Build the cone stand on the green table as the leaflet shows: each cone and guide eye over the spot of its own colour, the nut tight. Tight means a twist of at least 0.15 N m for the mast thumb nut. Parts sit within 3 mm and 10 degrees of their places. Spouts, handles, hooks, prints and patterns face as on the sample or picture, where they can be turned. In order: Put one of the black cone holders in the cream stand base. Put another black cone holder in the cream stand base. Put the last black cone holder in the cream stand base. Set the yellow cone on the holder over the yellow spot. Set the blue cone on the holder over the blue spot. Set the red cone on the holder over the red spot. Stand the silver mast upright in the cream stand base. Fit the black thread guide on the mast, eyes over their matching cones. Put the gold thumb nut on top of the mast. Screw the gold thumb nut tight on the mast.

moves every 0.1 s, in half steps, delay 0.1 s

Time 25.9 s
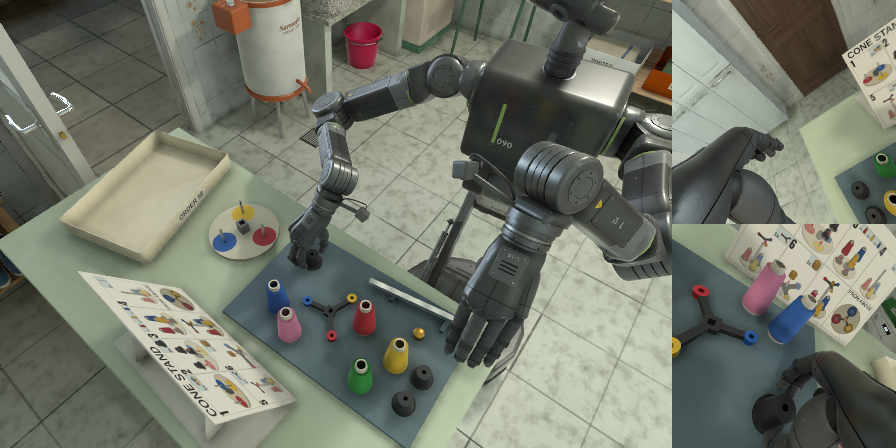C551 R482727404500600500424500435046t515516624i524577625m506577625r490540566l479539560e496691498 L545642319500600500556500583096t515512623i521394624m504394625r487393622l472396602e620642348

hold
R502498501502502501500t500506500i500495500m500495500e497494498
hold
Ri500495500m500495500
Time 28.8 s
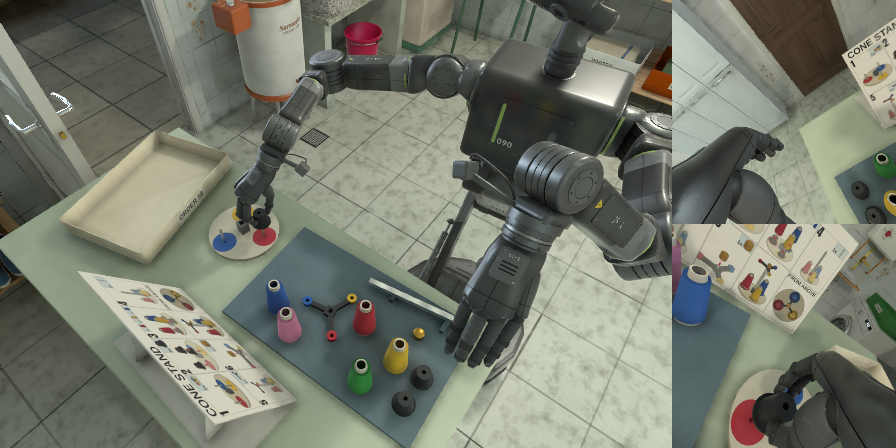C551 R449713425499600500424500435027t515525624i524568625m506567625r490543556l478542551e494669515 L545642319500600500556500583096t515512623i521394624m504394625r487393622l472396602e620642348

R503516502
R503524502
R503534500
R503546500
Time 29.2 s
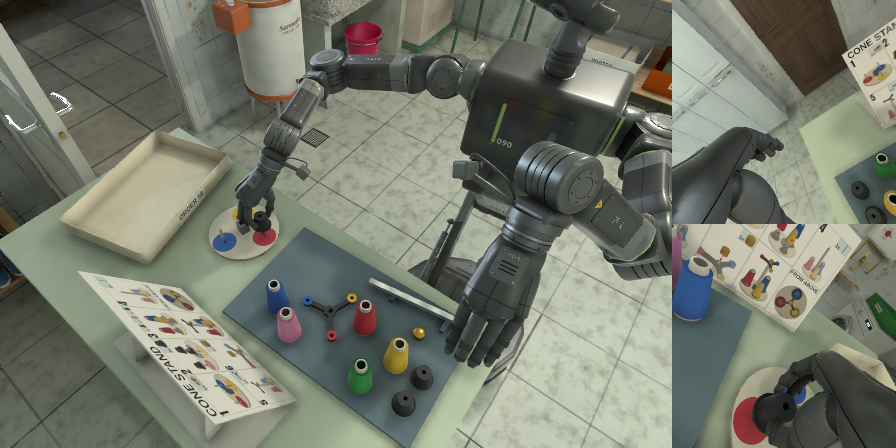C551 R449717425499600500424499435027t515525624i524568625m506567625r490543556l478542551e494670516 L545642319500600500556500583096t515512623i521394624m504394625r487393622l472396602e620642348

R503548500
R504544501
R503530502
R502514501 L504498501
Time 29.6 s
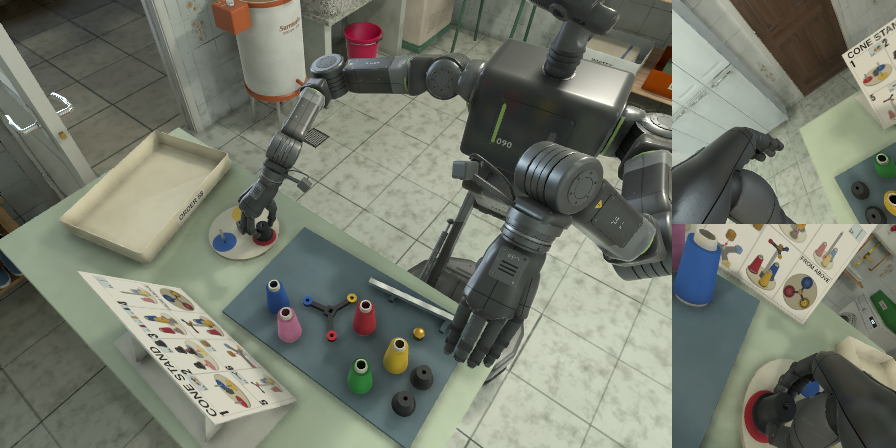C551 R449726425499600500424499435027t515525624i524568625m506567625r490543556l478542551e495673516 L545642319500600500556500583096t515512623i521394624m504394625r487393622l472396602e620642348

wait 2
R504496501
Rt501515496i498491498m500492497
Rt500505499i499497499m500497499
Rt500499500i500501500m500501500
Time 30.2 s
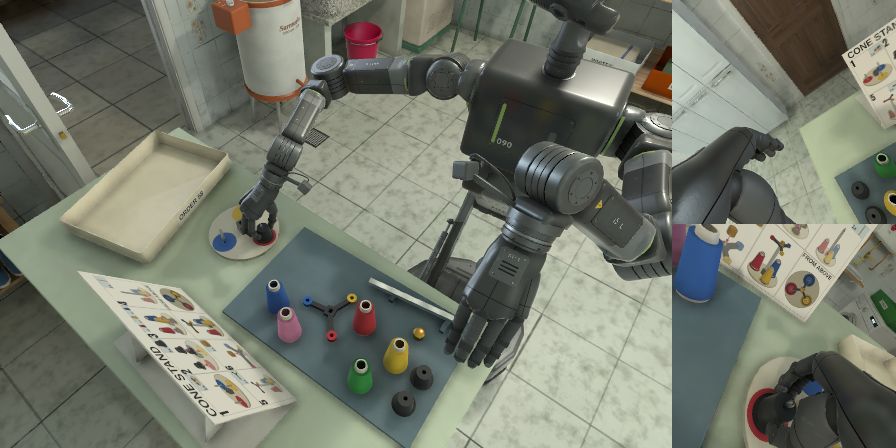C551 R449728425499600500424499435027t515525624i524568625m506567625r490543556l478542551e495674516 L545642319500600500556500583096t515512623i521394624m504394625r487393622l472396602e620642348

Rt500499500i501501500m500501500
R502492501t500499500i500502500m500502500
R503466500t500498500i500502500m500502500
R505436496t500494500i500505500m500507500r500499501l500499501
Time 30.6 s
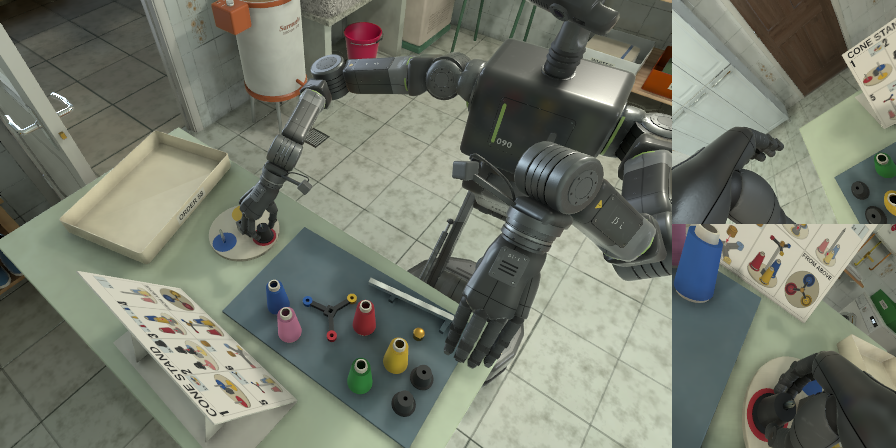C551 R449727425499600500424499435032t515523624i524570625m507569625r490543556l478542551e495674516 L545642319500600500556500583096t515512623i521394624m504394625r487393622l472396602e620642348

R524416480500494500500t500494500i500507500m500508500r500499502l500500503
R544416458500486500500t500495500i500505500r500498506l500499504
R563430437500480500500r500499504l501497504
R573444427500476500500r500497504l501498504
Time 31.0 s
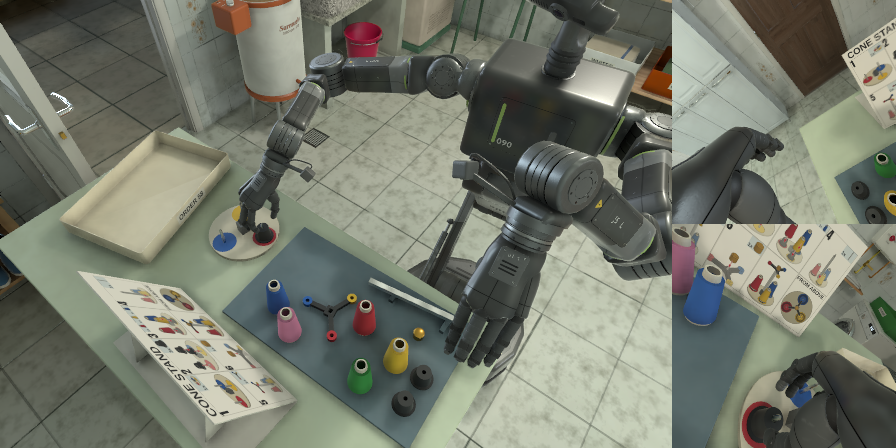C551 R453713421499600499427499432045t515517624i524577625m507577625r490542559l478541554e494672514 L545642319500600500556500583096t515512623i521394624m504394625r487393622l472396602e621642348

R580458420500474500500r500498503l501499503
R582464418502474501500r500499503
R584470417500474500500l500500502
R584472417500474500500r500501502
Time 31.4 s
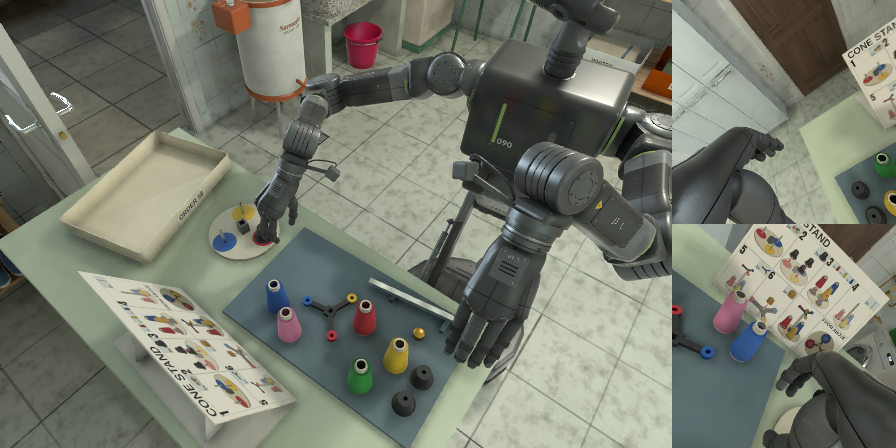C551 R468704406499600500439499421046t515516624i524577625m507578625r490539564l479539558e492679500 L545642319500600500556500583096t515512623i521394624m504394625r487393622l472396602e620642348

R584476417500474500500e496516414
R584480417500474500500
R584482417501474498500
R586486416501472498500
